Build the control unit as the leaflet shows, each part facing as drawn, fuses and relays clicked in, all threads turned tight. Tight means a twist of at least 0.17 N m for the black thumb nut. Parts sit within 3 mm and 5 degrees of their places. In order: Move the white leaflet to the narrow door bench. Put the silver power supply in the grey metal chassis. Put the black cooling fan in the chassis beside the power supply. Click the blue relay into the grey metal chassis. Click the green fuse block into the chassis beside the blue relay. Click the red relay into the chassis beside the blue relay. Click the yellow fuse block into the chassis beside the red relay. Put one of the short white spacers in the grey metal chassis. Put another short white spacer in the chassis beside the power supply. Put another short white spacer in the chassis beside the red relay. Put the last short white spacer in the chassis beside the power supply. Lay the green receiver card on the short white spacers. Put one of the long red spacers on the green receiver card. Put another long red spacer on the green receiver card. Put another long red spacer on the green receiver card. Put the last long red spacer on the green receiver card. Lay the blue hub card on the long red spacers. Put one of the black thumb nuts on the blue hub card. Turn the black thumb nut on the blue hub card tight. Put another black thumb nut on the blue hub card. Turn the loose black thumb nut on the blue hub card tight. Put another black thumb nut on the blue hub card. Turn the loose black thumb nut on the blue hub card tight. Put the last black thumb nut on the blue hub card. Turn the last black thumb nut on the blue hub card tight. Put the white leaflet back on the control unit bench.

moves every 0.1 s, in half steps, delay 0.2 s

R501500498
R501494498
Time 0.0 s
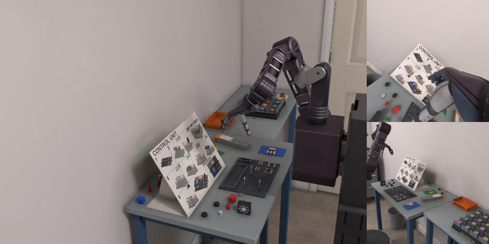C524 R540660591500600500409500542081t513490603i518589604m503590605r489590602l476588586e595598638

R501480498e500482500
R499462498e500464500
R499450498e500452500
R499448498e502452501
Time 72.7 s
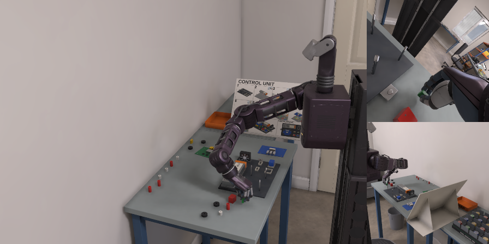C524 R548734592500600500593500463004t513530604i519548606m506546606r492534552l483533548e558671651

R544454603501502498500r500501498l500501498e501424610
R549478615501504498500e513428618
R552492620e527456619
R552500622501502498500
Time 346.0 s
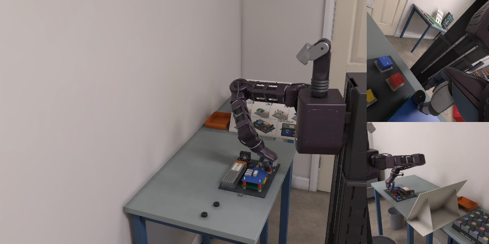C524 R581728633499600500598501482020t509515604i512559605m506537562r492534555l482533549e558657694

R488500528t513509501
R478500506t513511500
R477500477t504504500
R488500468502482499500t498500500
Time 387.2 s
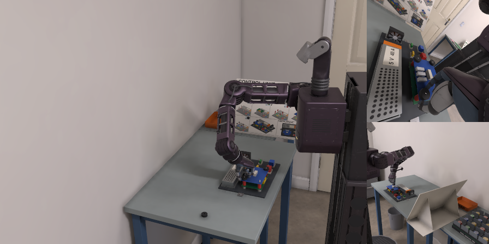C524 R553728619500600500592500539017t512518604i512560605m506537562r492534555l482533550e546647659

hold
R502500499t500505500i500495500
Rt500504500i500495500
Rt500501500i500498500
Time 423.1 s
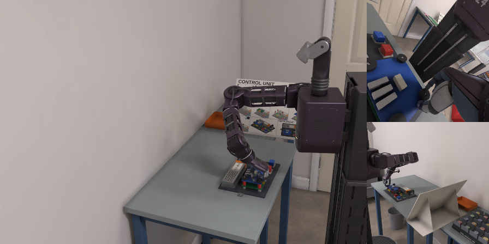C524 R568728612500600500600500496017t513518605i513560605m506536563r492534555l482533550e548657671

R501500498502412501500
R500500500502420501500e498478431
R501500498500448500500
R502500499500476500500e501482475
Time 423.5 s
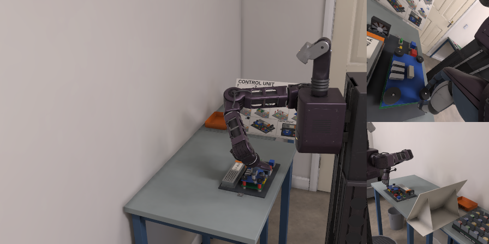C524 R568728612500600500585500552017t513518605i513560605m506536563r492534555l482533550e546654656

R500500500500496500500
hold
hold
Rt500506500i500495500
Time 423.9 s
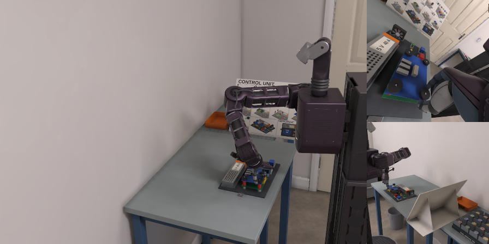C524 R567728612500600500575500566017t513518605i513560605m506536563r492534555l482533550e546650649

hold
R502500499500500500500t500506500i500495500
Rt500501500i500498500
Rt501514496i502485496m500500499r500500499
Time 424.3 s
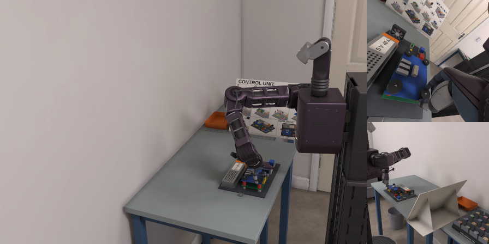C524 R567728612500600500576500566012t513522605i513557606m506536563r492534555l482533550e546650649

Rt503527489i505473489m500500497r500500497l500500498
Rt504535482i506466482l501500498
Rt504531485i506470485m500500497
R500500500500512500500t505533484i507467483m500500497r500500498l501501498
R499500502500536500500t505534483i507466482r500500498e498524539
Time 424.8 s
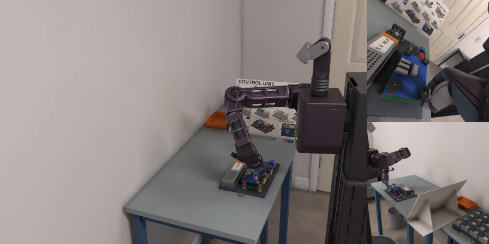C524 R568728611500600500575500566007t512525604i513555605m506536560r492534553l482533548e546651649

R499500502500554500500m500500497r500500498l500500498
R499500502500560500500t505528488i505473488r500500498l500500498
R500500500500556500500i505473487m500500497r500500498
R501500498500548500500t511531485i506470485r500501498l500500498
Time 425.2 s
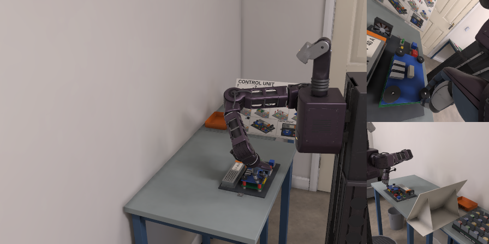C524 R568728612500600500589500545007t508526604i513554605m506536556r492534551l482533546e546654655

R501500498499538502500t513534482i506467482m500501498r500501498l500501498
R501498498499532502500i506468483
R501498498500528500500t514534483m500501499r500501499
R501498498500526500500t515534483l500501500
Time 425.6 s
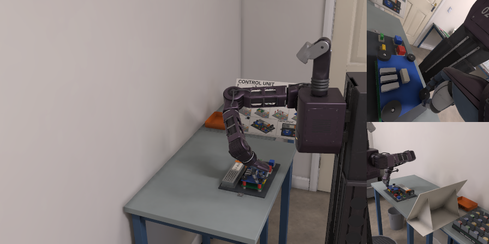C524 R568728612500600500599500515006t506526603i513553605m506537554r492534548l482534543e547655663

R500498500500522500500
R500498500500516500500t517534482r500501499
R500498500500512500500
R500498500499510502500
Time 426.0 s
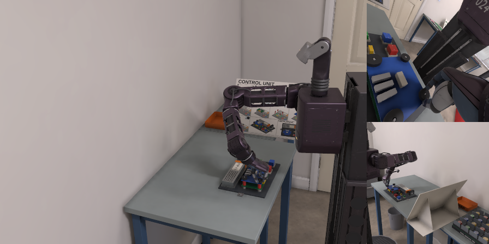C524 R568728612500600500600500499006t504527603i514553605m506538553r492535547l482535543e547656667

R500498500499508502500t519534481
R500498500500508500500
R500498500500510500500
R500500500500510500500
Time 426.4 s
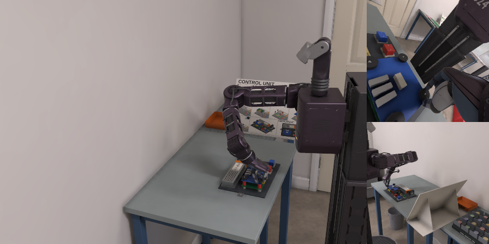C524 R568728612500600500600500493006t505527603i514553605m506538553r492536547l482535543e548656669

R500500500500508500500e499478498
R499498502500508500500t519535481i506469484e499480502
R499498502499510502500e500490506
R501498502500510500500
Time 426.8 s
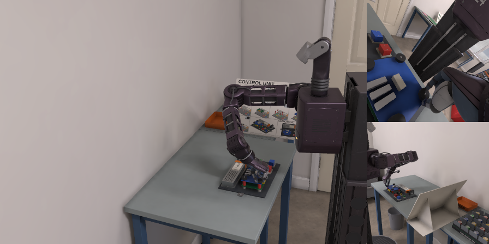C524 R568728611500600500599500487006t506527603i514553605m506538553r492536547l482535543e548655670

R501498502500510500500
R501500502502510501500
R502500501500496500500
hold
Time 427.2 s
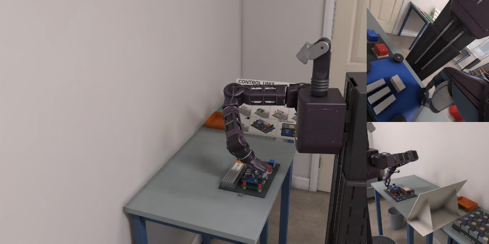C524 R567728611500600500598500481007t508526604i513554605m506538553r492536547l482535543e548654671

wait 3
R502500501500500500500
hold
hold
Rt517535480i507470484
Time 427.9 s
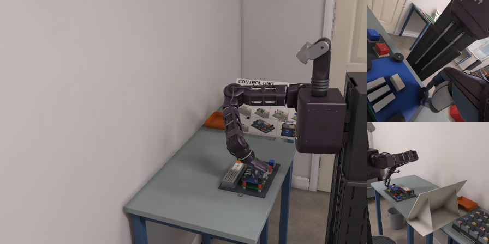C524 R567728611500600499599500484007t510526604i513553605m506538553r492536547l482535543e548655670

Rt511523491i503481492
Rt502504499i501496499
Rt498498500i500502500
Rt498496500i500504501
Rt500492500i500507500m500500501r500499501l500499501
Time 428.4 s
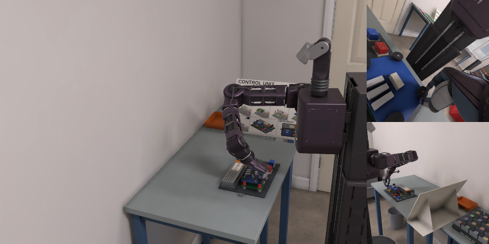C524 R567728610500600499599500484008t511525604i513554605m506538553r492536547l482535543e548655670

Rt502493500i500507500m500499505r500497503l500500502
Rt503494500i500503500m500500505r500499505l500498504
Rt502499500i500499500m500500505r500499504l500499502
Ri500498500m499500505l501498503
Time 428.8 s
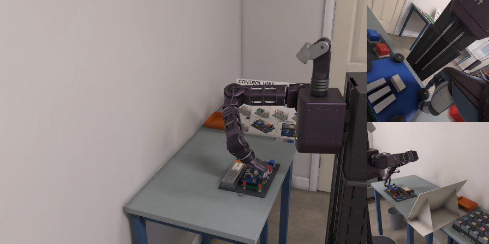C524 R568728611500600499599500484019t511518604i513562605m506537556r492534549l481535544e548655670

Rt501502500r500500502l501499503
Rr500500502
Rm500500501
Rr500500502l500500501
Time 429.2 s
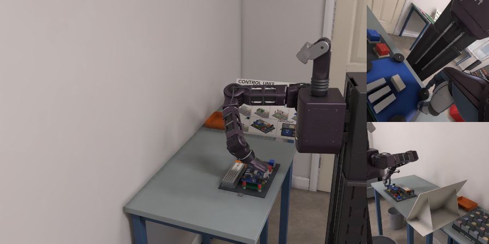C524 R568728611500600500599500484018t512518604i513560605m505537561r492534553l482532549e548655670

R501498498
R501484498500502500500
R502466501500506500500
R495446528502526501500
R484432560502550501500e539444600
R476432587500568500500e564442631
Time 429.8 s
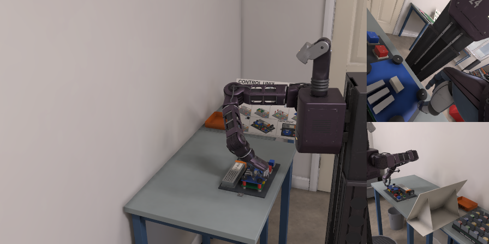C524 R568725611500600500598500482018t513518604i513560605m505536562r492534555l482532550e548653671

R474444596499578502500e586454642
R474456596500582500500e598470633
R475462593500584500500e609474617
R473462592500582500500e614480600
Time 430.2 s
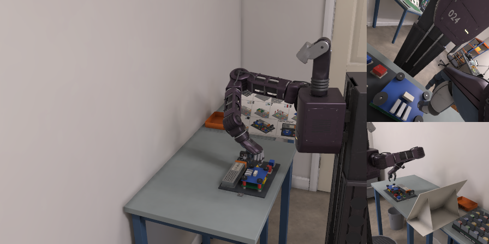C524 R563713626499600500583500444018t513518604i513560605m505536562r492534555l482532550e559643694

R472462594500582500500e623486590
R471460598500580500500e623500575
R473462600501576498500e618516561
R477466585502558499500
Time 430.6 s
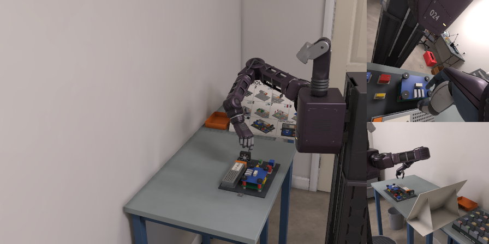C524 R557705645499600499540500408018t513518604i513560605m505536562r492534555l482532550e582639716

R483476562502538501500
R489486532502518501500
hold
R498498499
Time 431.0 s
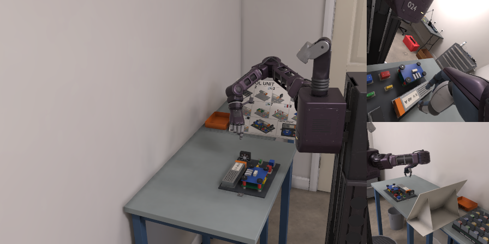C524 R553698662500600500499500400018t513518604i513560605m505536562r492534555l482532550e601641725

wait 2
Ri500501501m500500501
Rt500495501i500507501m500501505r500499503l500500501
Rt500485502i502515501m499508526r499500517l501498508
Rt500477500i502522499m498531539r498517540l500505529
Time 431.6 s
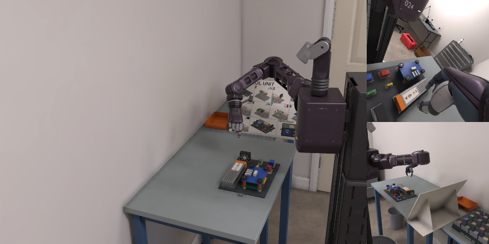C524 R552698664500600500496500400018t513518604i513561606m505536562r492534555l482532550e602641726

Rt500477498i503519498m498550534r497547543l496530540
Ri504513497m499538517r499551528l493554526
Rm500523502r500539506l494549506
Rm500510499r500516498l498527494
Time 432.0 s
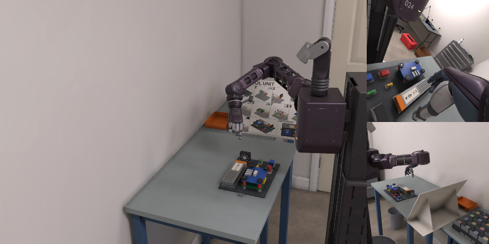C524 R552698664500600500496500400064t512497605i515583606m503564602r490549596l482538580e602641726

Ri500501500m500507500r500508498l500509496
B500501498
Rr500502500l500502499 B498504490
B496509477
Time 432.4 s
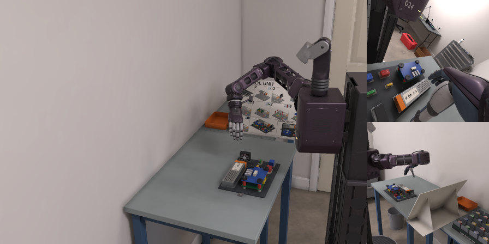C524 R552698664500600500496500400081t512490603i518589604m503589605r490588602l476586586e602641726

B494515462
B493520449
B492524439
B491527432
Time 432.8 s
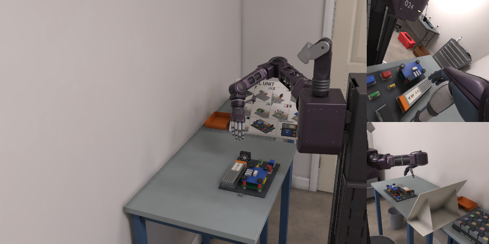C524 R556698666500600500490500400081t512490603i517589604m503590605r490590602l476588585e610641724

B490529428
B490530426
B490529429
B491527432
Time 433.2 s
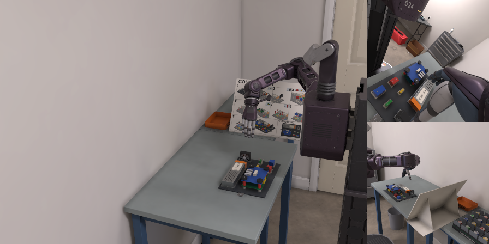C524 R570698668500600500471500404081t512490603i517589604m503590605r490590602l476588585e635641714

B492523441
B493519452
B495514466
B497508480
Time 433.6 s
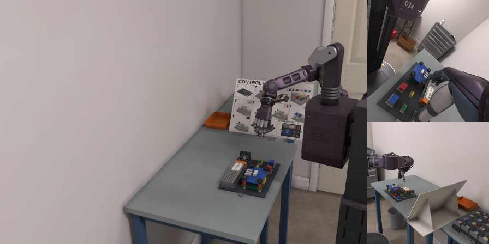C524 R585698667500600500452500412081t512490603i517589604m503590605r490590602l476588585e657641700

hold
hold
hold
hold
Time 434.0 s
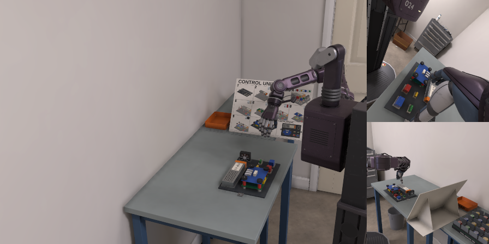C524 R590698666500600500446500416081t512490603i517589604m503590605r490590602l476588585e664641694

hold
hold
hold
R500480500499508498500t500503501i500496501m500496500r500496500l500497502
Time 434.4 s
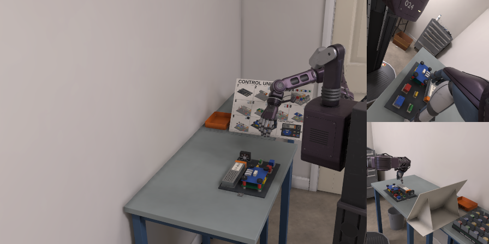C524 R590698666500600500446500416081t512490603i517589604m503590605r490590602l476588585e664641694

R501458504497518497500t500511501i500484501m500488500r500488500l500491505
R504430522495536495500t500511501m500488500r500488500
R510414546492554492500t500512500i500488500m500488500r500488500l501491504
R516416577489568489500t500511500i500488500m500488500r500488500l501489502
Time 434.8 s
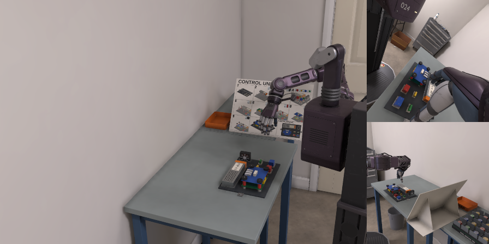C524 R590694667501600499442500419078t512494604i517583605m503585605r490585602l476585588e665640694

R521434599486576490500t500512500i500488500m500488500r500488500l500489501
R524454610484580491500t500512500i500495500m500488500r500488500l500488500e544510483
R524470610483580493500t500509500i500496500m500495500r500495500l500495500
R525478606483580495500t500503500m500495500r500496500l500496500
